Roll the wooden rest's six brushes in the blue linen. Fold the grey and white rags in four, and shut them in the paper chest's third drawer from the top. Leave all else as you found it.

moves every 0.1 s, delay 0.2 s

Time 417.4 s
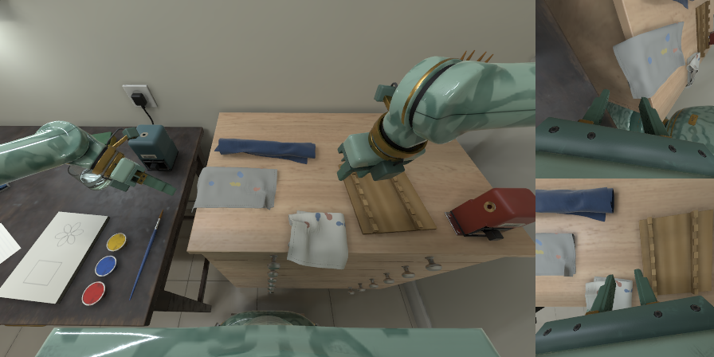C555 R545585311494596526598501518033e617523281 L437614319570571494558438447051e370551260 E500555

R525493499500496500500 L501500503488491488500
R525494499500496500500 L502500503488491487500
R525494499500496500500 L502500503488491487504e505522496
R525493499499496500500 L502500503488491488500e507535490
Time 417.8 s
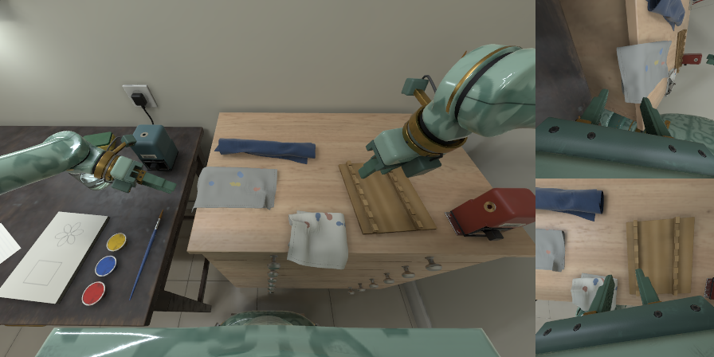C555 R556583311493596526597501524037e626525270 L438615320582556493552421468055e371554261 E500555

R525493498499496500504 L501501503487491488500e510540487
R525493499500496499500 L501500504488491488500e512538487
R523494499500496499500 L501500504489491488500e512534488
R514496499500497500500 L500500502493494492500e508521492
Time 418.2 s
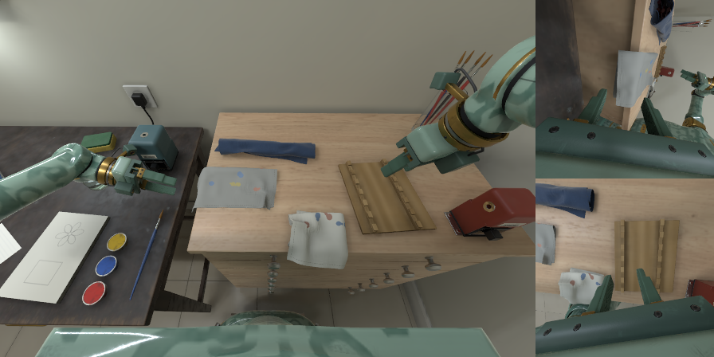C555 R566580311491596525595501530041e632528260 L438615322592540496539409490059e374567258 E500555

R505498500
R501499500
hold
hold
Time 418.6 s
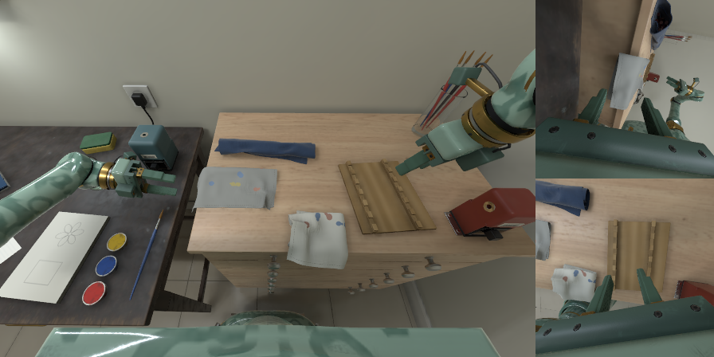C555 R572579311490596525594501534041e635530254 L438615322595531500531405500059e377576255 E500555

hold
L506502500500500500508e504506499
L512505500500500500515e508513499
L515507500e510516498
L515506501500500500506e510515499
L515506501e508511500
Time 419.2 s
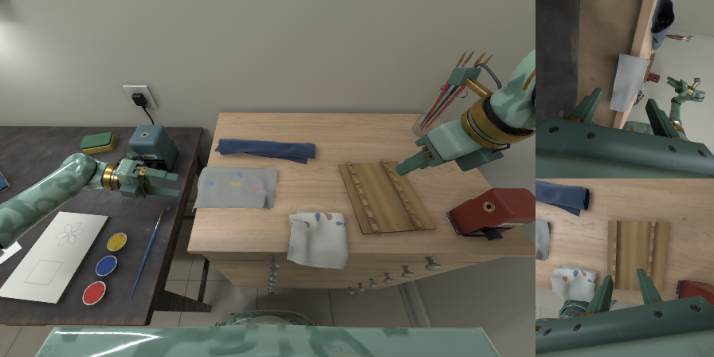C555 R572579311491596525594501533041e635530254 L441616323595531499531405500074e379578255 E500555

L515506500e507508501
L513504500
L512501500
L512500500
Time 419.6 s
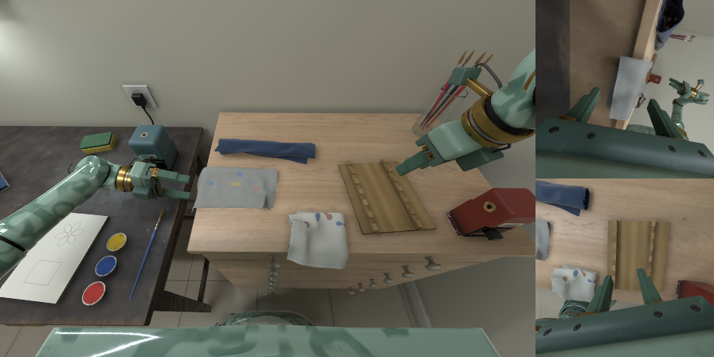C555 R572579311491596525594501533041e635530254 L447619323595531499531405500080e382583255 E500555

L511500500
L511501499
L511501499
L511500499
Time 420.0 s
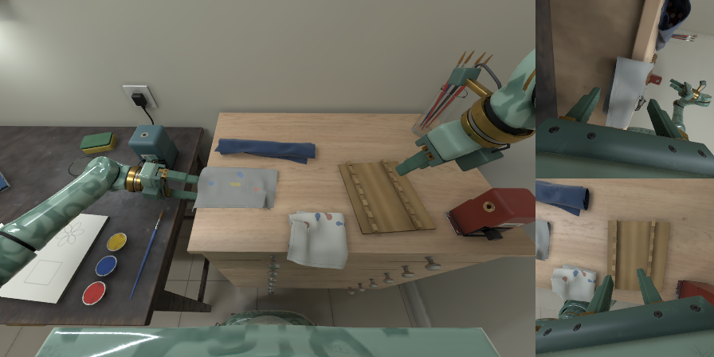C555 R572579311491596525594501533041e635530254 L452620323595531499531405500080e384585255 E500555

L510500500
L507500500
hold
hold
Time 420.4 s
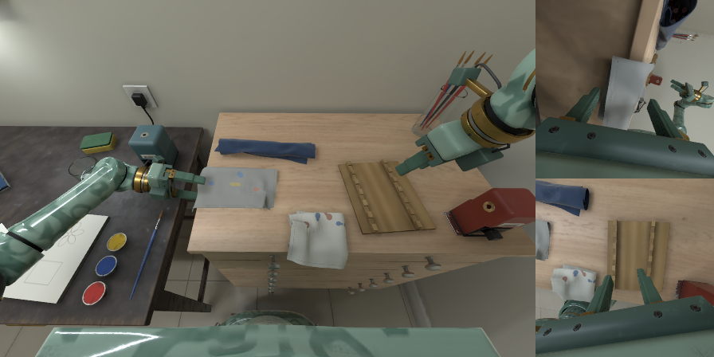C555 R572579311491596525594501533041e635530254 L456620323595531499531405500080e385586256 E500555

hold
hold
hold
L499500500
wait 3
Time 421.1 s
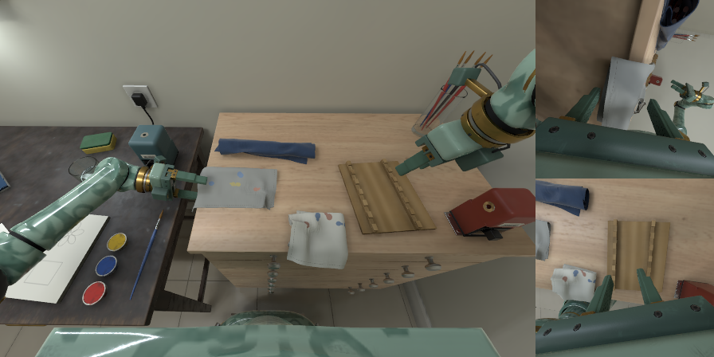C555 R572579311491596525594501533041e635530254 L457620323595531499531405500080e386586256 E500555

L501501499
L503502499
L504503499
L504502500
L504501500
L504499500
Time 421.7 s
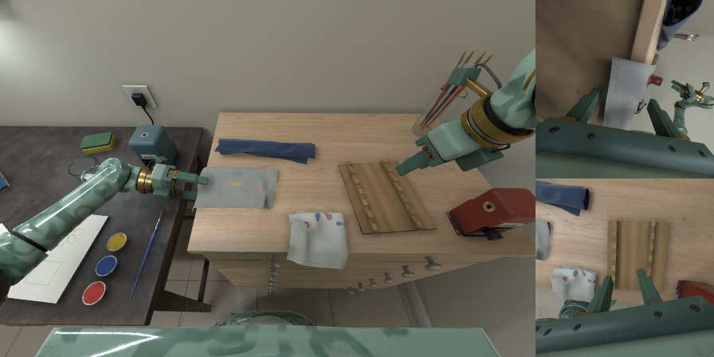C555 R572579311491596525594501533041e635530254 L458621323595531499531405500080e386587256 E500555

L502498500
L500496500500500500497
L499496500
L499496499500500500496
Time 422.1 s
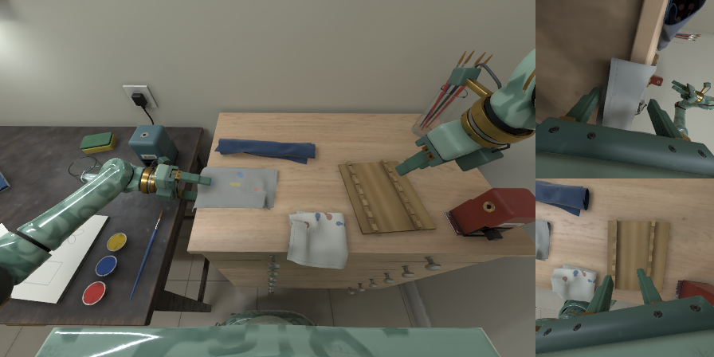C555 R572579311491596525594501533041e635530254 L459621323595531499531405500080e387587256 E500555

L497496499
L495496499500500500496
L494497500
L494498500500500500494
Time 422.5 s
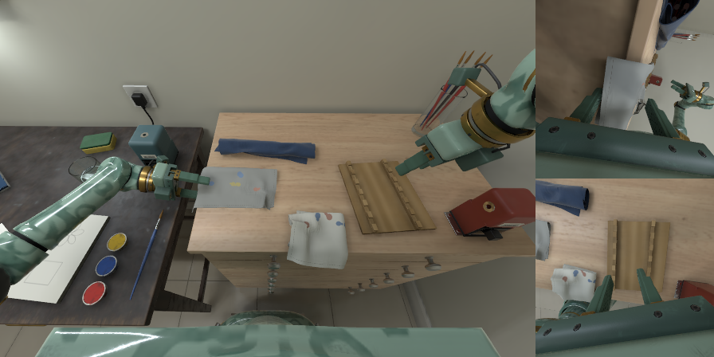C555 R572579311491596525594501533041e635530254 L459620323595531499531405500072e386587256 E500555

L493497500
L493496499500500500495
L493496499
L493496500500500500494
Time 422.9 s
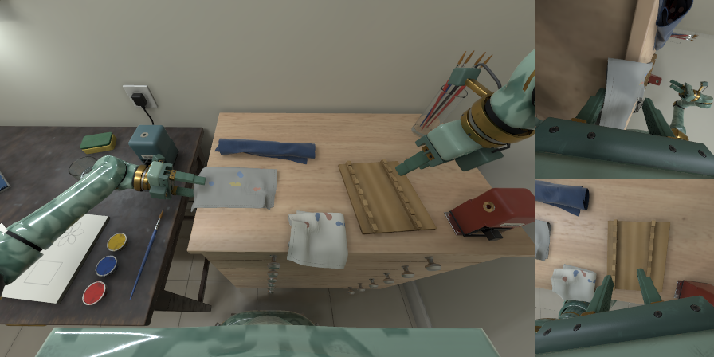C555 R572579311491596525594501533041e635530254 L456619323595531499531405500062e385586256 E500555

L494496500
L495496500500500500494
L495496499
L495496500500500500494
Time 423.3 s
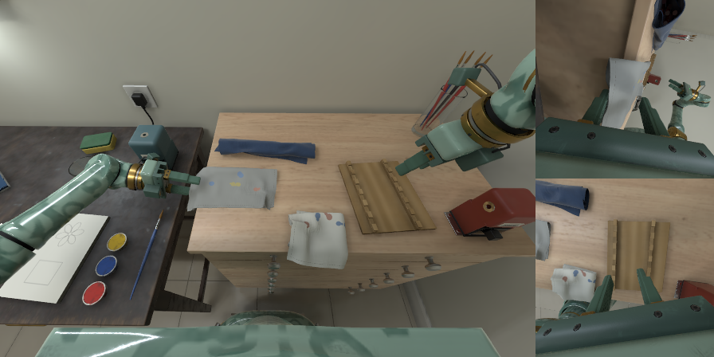C555 R572579311491596525594501533041e635530254 L453617323595531500531405500051e383584255 E500555

L496496500
L497496500500500500494
hold
hold
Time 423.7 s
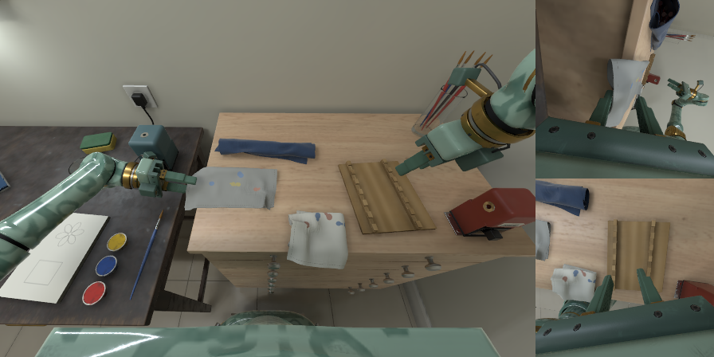C555 R572579311491596525594501533041e635530254 L451616323595531499531405500039e382583255 E500555

hold
L501500499500500500494
L502501499
L502501500500500500495
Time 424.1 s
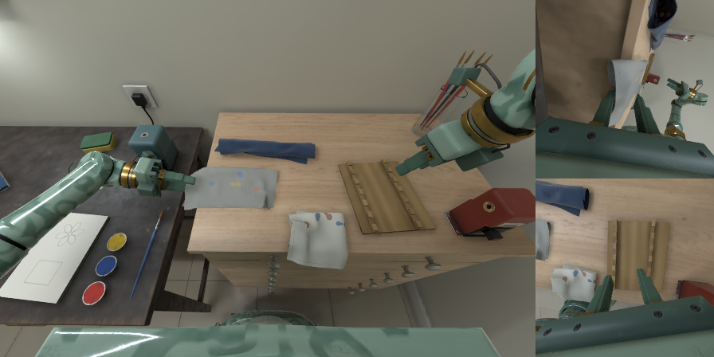C555 R572579311491596525594501533041e635530254 L451615323595531499531405500027e382583255 E500555

L502501500
L501501500501500500495
L500502499
L499501499500500500495
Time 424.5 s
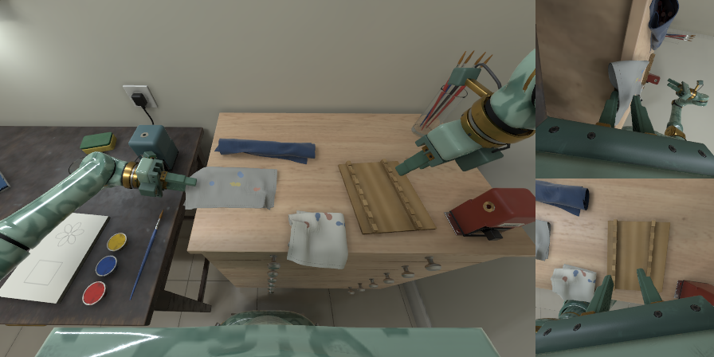C555 R572579311491596525594501533041e635530254 L452616323595531499531405500017e382583255 E500555

L499501500
L499501500500500500497
hold
L500500499500500500497
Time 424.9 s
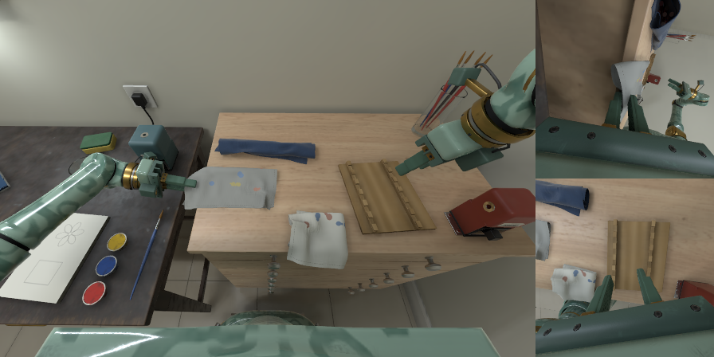C555 R572579311491596525594501533041e635530254 L451616323595531500531405500009e383583255 E500555

hold
L500500500500500500504
L500500500500500500497
hold
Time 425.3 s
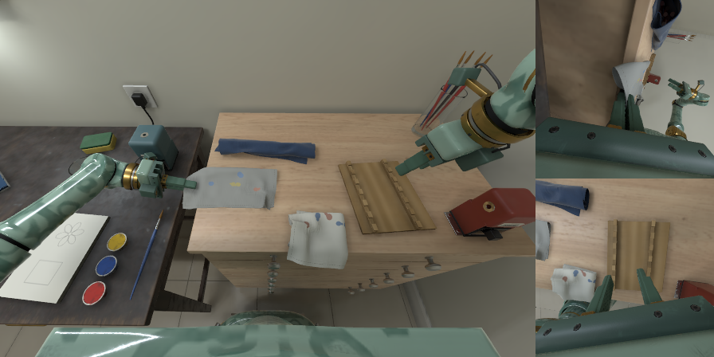C555 R572579311491596525594501533041e635530254 L451617323595531500531405500003e383584255 E500555

hold
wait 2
L500499499500500500504
hold
hold
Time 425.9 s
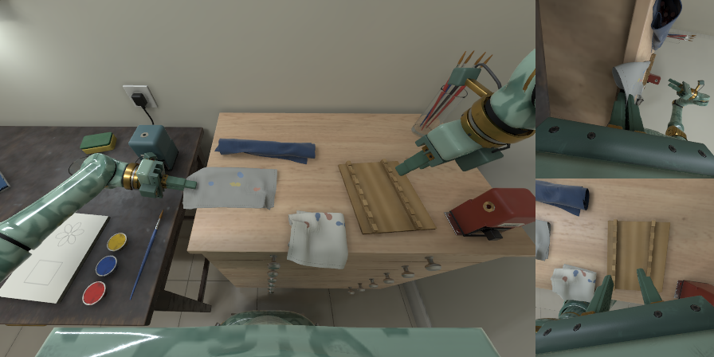C555 R572579311491596525594501533041e635530254 L451617323595531499531405500003e383584255 E500555

L500500500
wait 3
L497495500500500504500
L495490500500500508500
L493487499500500511500
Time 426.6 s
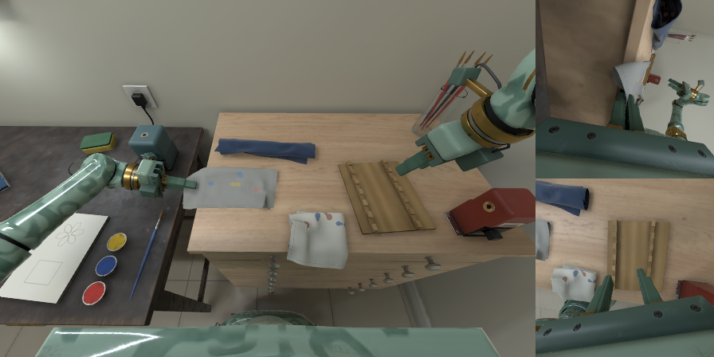C555 R572579311491596525594501533041e635530254 L451617323595531499531405500003e383584255 E500555

L493488499500500511500
L493488500500500510500
L493488500500500510500
L492488499500500510500
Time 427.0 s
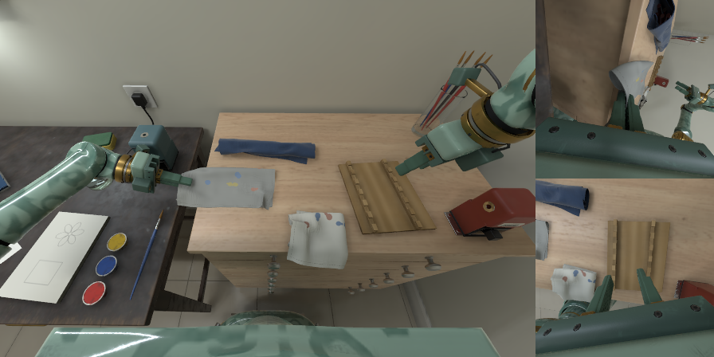C555 R572579311491596525594501533041e635530254 L449612323590544500544410500003e378578255 E500555

L493488499500500510500
L494487499500500512500
L496487500500500513500
L496486500500500514500
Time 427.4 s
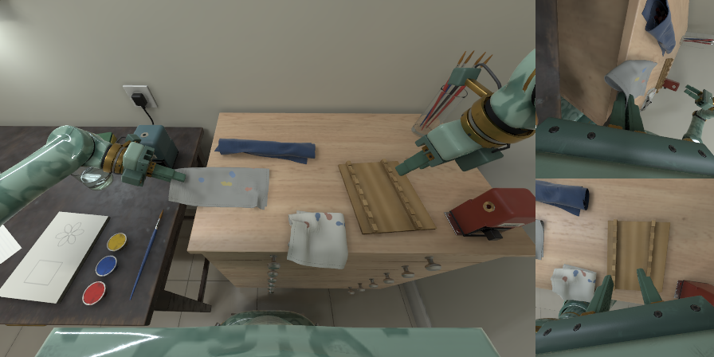C555 R572579311491596525594501533041e635530254 L446608323583556500556417500003e375571256 E500555

L496486500500500514500
L496486500500500514500
L496486499500500513500
L496486499500500513500
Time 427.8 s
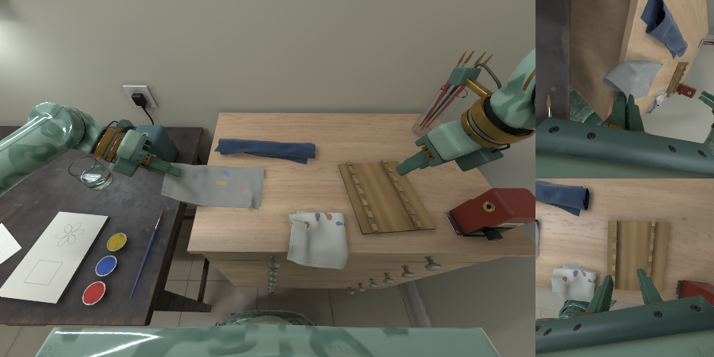C555 R572579311491596525594501533041e635530254 L444602323570571500571430500003e373565259 E500555

L496486500500500514500
L497487500500501514500
L498488499500501514500
L498488499500500514500
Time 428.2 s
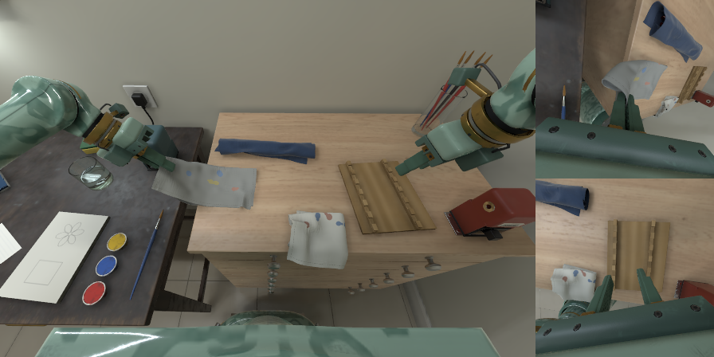C555 R572579311491596525594501533041e635530254 L442596323555584500584445500003e373560263 E500555

L498487500500500514500
L498487500500500513500
L498488499500500512500
L499492499500500508500
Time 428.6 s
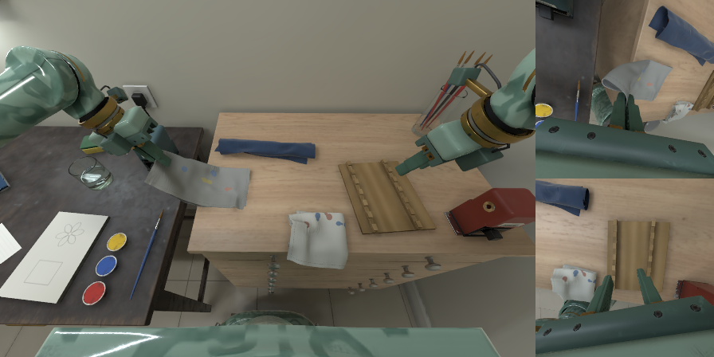C555 R572579311491596525594501533041e635530254 L442591323537593500593463500003e376555269 E500555

hold
hold
hold
hold
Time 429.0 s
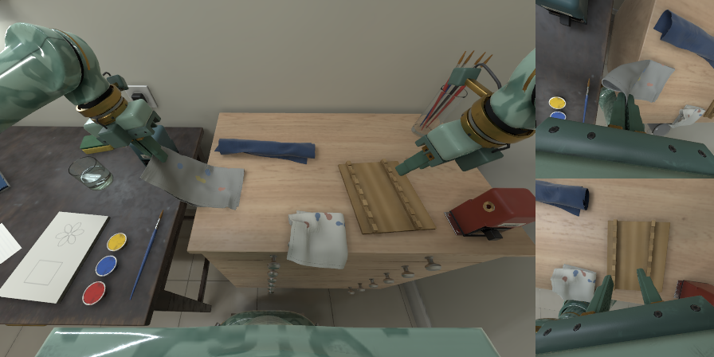C555 R571579311491596525594501533041e635530254 L441588323526597500597474500003e377552273 E500555

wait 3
L496499499
L493499499
L491498499
L491498499
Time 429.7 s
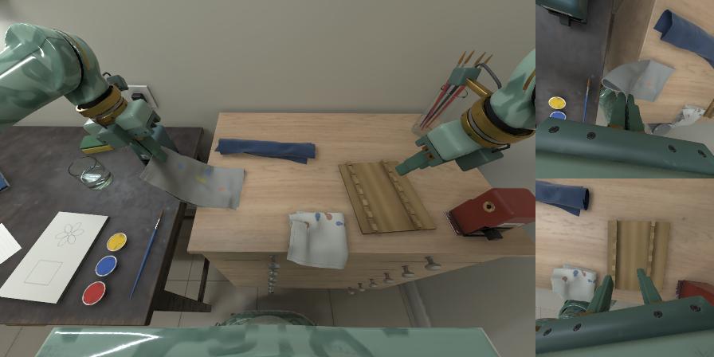C555 R572579311491596525594501533041e635530254 L440588323526597500597474500003e377552273 E500555

L491498499
L491499499
L494499500
L499499500500500501500
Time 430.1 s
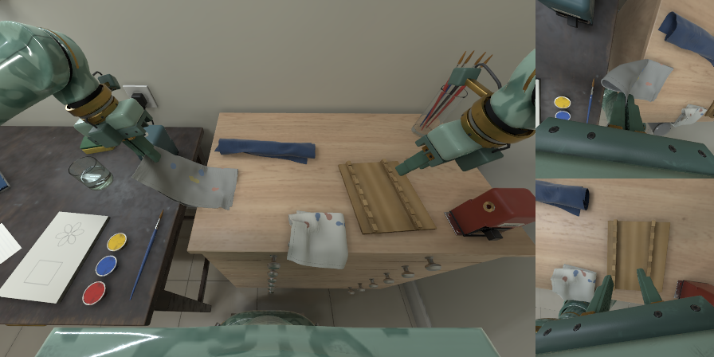C555 R572579311491596525594501533041e635530254 L437588323526597500597474500003e375551271 E500555

L505499500500500505500
L509499500500500509500
L511498500500500511500
L512498499501500511500
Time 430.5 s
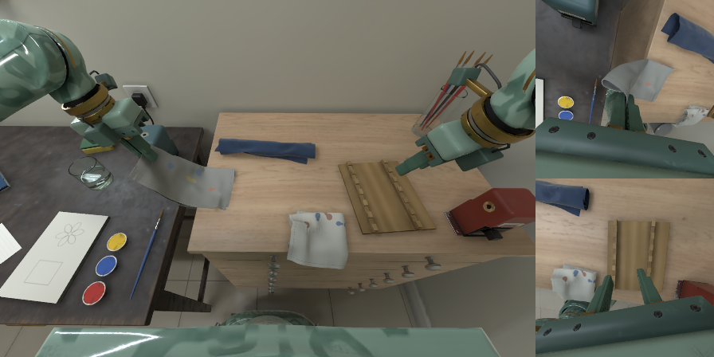C555 R572579311491596525594501533041e635530254 L436587323523597500597477500003e376550271 E500555

L511498499501500511500
L511498499500500511500
L511498500500500511500
L512499500500500510500
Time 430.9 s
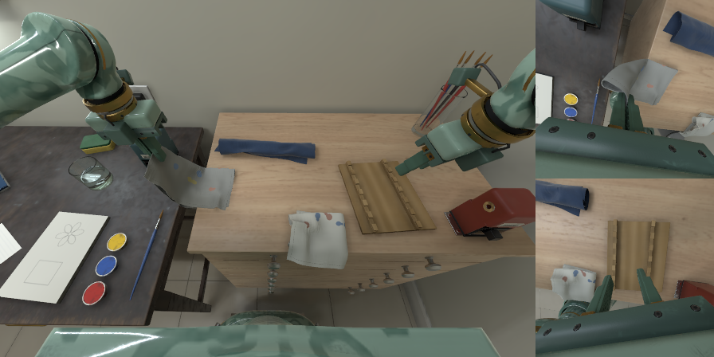C555 R572579311491596525594501533041e635530254 L441587323508600501600492500003e381548279 E500555

L511501499500500510500
L510503499500500511500
L510504499500500511500
L510505500500500511500
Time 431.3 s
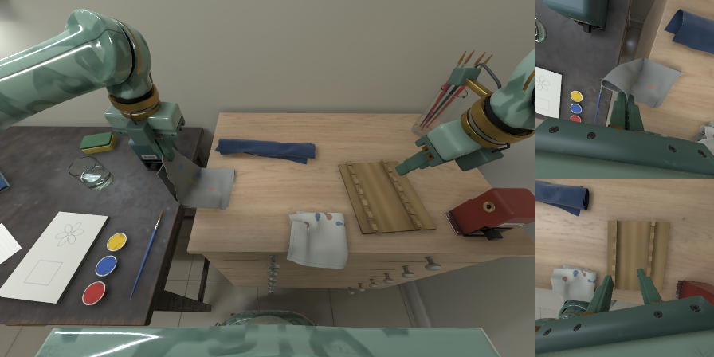C555 R572579311491596525594501533041e635530254 L446587323493600500600507500003e388543287 E500555

L510505500500500511500
L510505499500500511500
L510504499500500511500
L510504499500500511500
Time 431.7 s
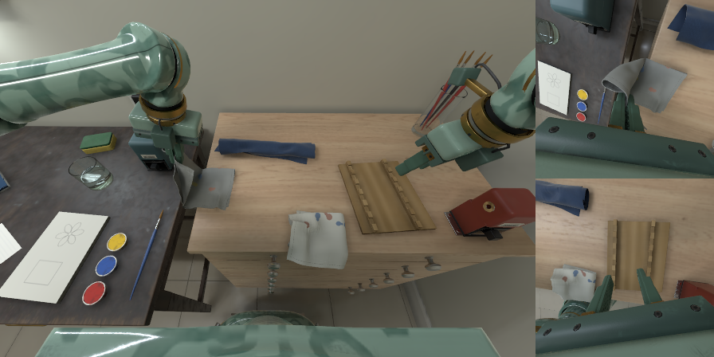C555 R572579311491596525594501533041e635530254 L450589323476597500597524500003e397539294 E500555

L510504499500500511500
L510505499500500511500
L509506500501500510500
L508507500500500510500
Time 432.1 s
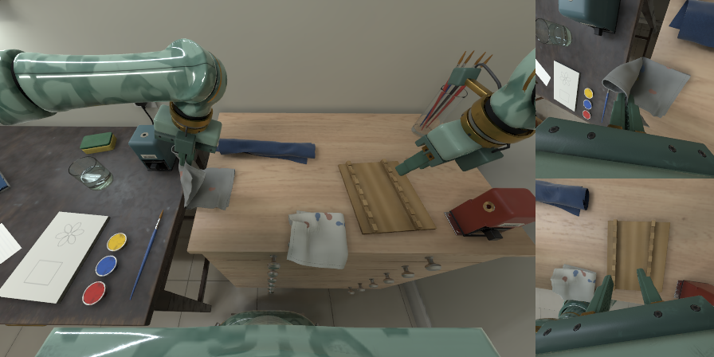C555 R572579311491596525594501533041e635530254 L454591322461592500592539500003e407534299 E500555

L508508500500500510500
L508509499500500510500e528490507
L508509499500500510500e530489506
L508508500501500509500e530493505
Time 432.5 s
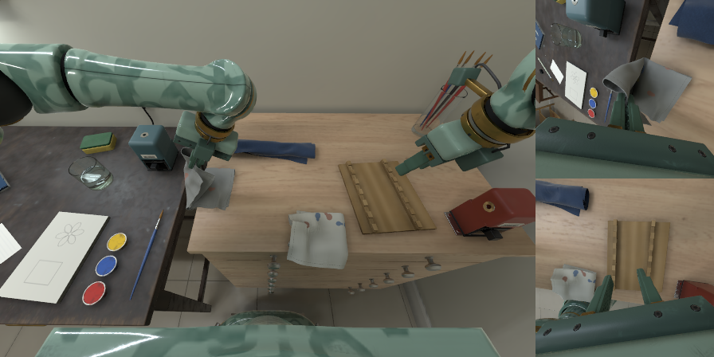C555 R572579311491596525594501533041e635530254 L458594323447585500585553500003e419531304 E500555

L508508500501500509500e528498504
L508508500500500510500e530503504
L508508499500500510500e530504503
L507507499500500509500
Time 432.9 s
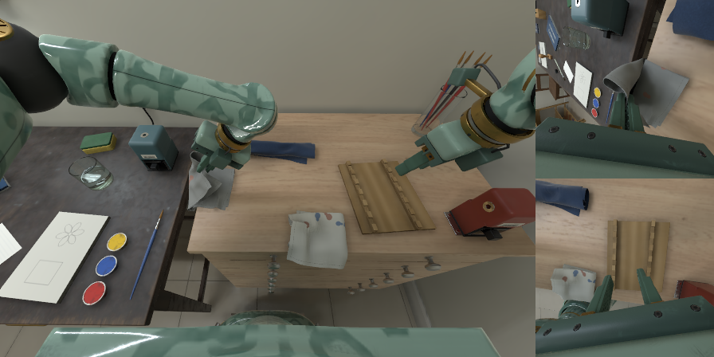C555 R572579311491596525594501533041e635530254 L461598323436577500577564500003e431529306 E500555

L504504500500500506500
hold
L500500499
hold
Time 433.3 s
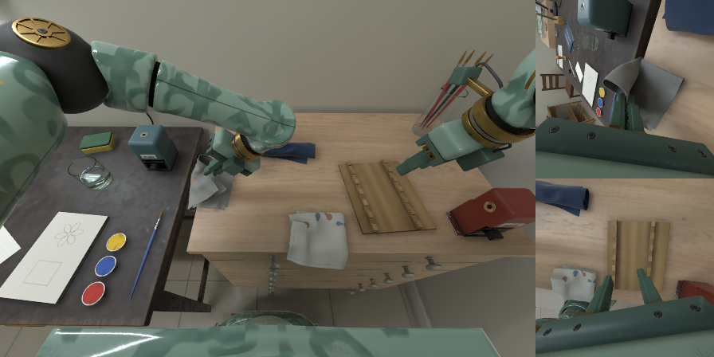C555 R571579310491596525594501533041e634530254 L464601322427568500568573500003e442530306 E500555

L501500499
L502504499
L504508499
L505510499500500501500
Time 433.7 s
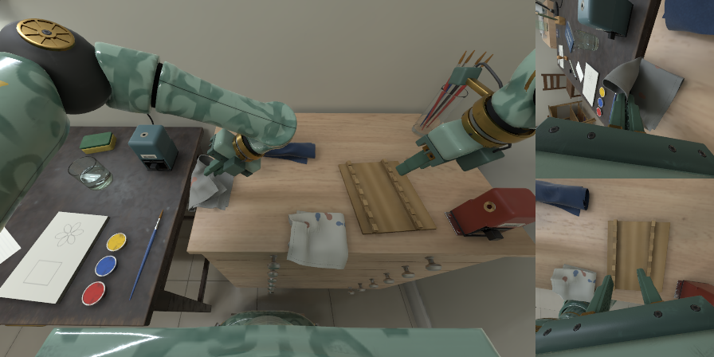C555 R571579310491596525594501533041e635530254 L464601322427568500568573500003e442530306 E500555

L505510498
L505509498
L505509499
L503508499500500501500
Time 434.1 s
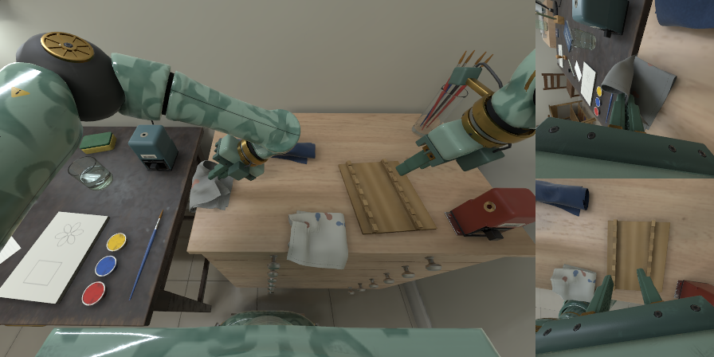C555 R572579310491596525594501533041e635530254 L466605322426567500567574500003e445533306 E500555

L501507500
L500506501
L500506501
L501505501
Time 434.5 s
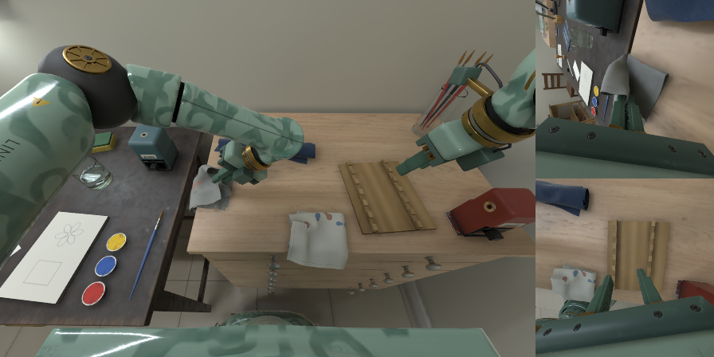C555 R571579310491596525594501533041e635530254 L467609322425567500567575500003e447536306 E500555

L501505501
L501505501
L500505500
L500503500
